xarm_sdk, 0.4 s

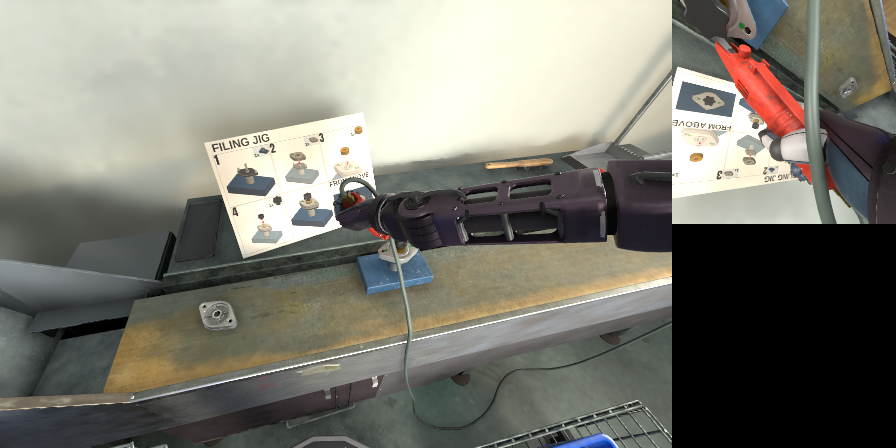R 529 161 239, 78 63 3, -34 46 -82, 0, tips 46 50 81, 21 41 96, 6 20 70, -5 22 73, -16 23 69. Base. Head 22 45. Camera 129 30 578, 65 26 -71, 37 -93 0
arm.set_servo_cartesian([529.0, 160.6, 238.5, -87.9, 34.7, -50.0])
arm.set_gripper_position(0)
arm.move_thumb(45.8, 49.6, 81.2)
arm.move_index(20.5, 41.4, 96.4)
arm.move_middle(5.5, 20.5, 70.4)
arm.move_ring(-5.2, 21.7, 72.5)
arm.move_little(-16.1, 22.6, 69.0)
base.move(0.0, 0.0, 0.0)
head.move(21.6, 45.1)

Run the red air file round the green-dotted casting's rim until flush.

arm.set_servo_cartesian([532.7, 157.7, 240.0, -90.6, 35.3, -54.9])
arm.move_thumb(39.3, 64.0, 69.0)
arm.move_index(17.8, 35.7, 93.6)
arm.move_middle(5.6, 20.6, 64.7)
arm.move_ring(-4.6, 20.7, 69.8)
arm.move_little(-13.8, 19.3, 61.5)
base.move(0.2, -0.1, 0.0)
head.move(21.5, 45.1)
